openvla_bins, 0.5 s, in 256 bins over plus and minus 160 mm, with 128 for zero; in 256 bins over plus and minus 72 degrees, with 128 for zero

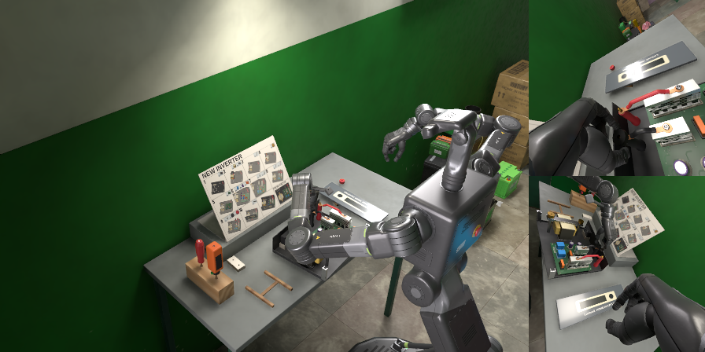R 523 -71 2015, 1 82 57, -100 0 1, 7, tips 15 31 124, 15 62 125, 6 43 74, -10 40 66, -21 39 60. L 195 131 2015, 0 82 57, -38 53 -76, 18, tips 15 -24 124, 15 -70 126, 6 -44 67, -10 -40 59, -22 -41 53. Base. Camera 1375, -1 -82 -57

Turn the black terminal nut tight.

128 128 128 128 128 128 19 128 128 128 128 128 128 128 128 128 128 128 128 128 128 128 128 127 128 128 87 99 48 128 128 128 128 128 127 128 128 129 128 128 130 128 129 132 128 128 128
